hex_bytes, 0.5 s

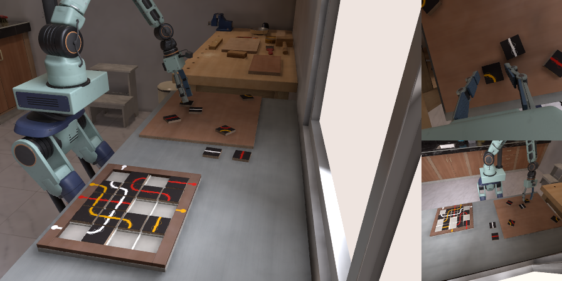R -98 515 1451, 33 94 -6, -17 0 -99, 70. Base. Camera 573, 1 45 89, 100 -2 0

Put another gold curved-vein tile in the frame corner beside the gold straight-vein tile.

7C77F48878078007E77DB800800800
